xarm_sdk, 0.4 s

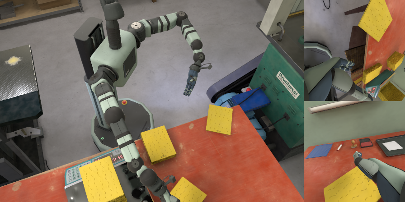R 661 -571 170, 62 50 -60, 36 -87 -35, 8, tips 46 76 58, 18 93 103, 4 101 103, -11 96 100. L 480 45 118, -2 -99 16, -4 16 99, 81, tips 13 10 103, 18 -89 104, 3 -89 105, -11 -90 102. Camera 666 -886 1352, -23 51 -83, 91 41 0
right.set_servo_cartesian([661.5, -571.4, 169.9, -149.9, -45.9, -0.2])
right.set_gripper_position(89)
right.move_thumb(45.8, 76.2, 57.8)
right.move_index(18.4, 93.2, 102.6)
right.move_middle(3.7, 101.2, 103.1)
right.move_ring(-11.5, 95.7, 100.2)
left.set_servo_cartesian([480.1, 45.4, 118.2, 81.0, -2.4, -0.8])
left.set_gripper_position(850)
left.move_thumb(12.6, 10.3, 103.3)
left.move_index(17.8, -89.0, 104.3)
left.move_middle(3.4, -89.5, 105.3)
left.move_ring(-10.6, -90.1, 102.1)

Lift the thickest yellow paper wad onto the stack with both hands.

right.set_servo_cartesian([654.1, -622.5, 141.1, -137.9, -46.7, -19.3])
right.set_gripper_position(87)
right.move_thumb(45.7, 76.2, 57.9)
right.move_index(18.7, 95.0, 101.3)
right.move_middle(2.9, 101.5, 102.5)
right.move_ring(-11.5, 95.9, 100.2)
left.set_servo_cartesian([481.0, 46.9, 110.8, 78.5, 0.2, 1.4])
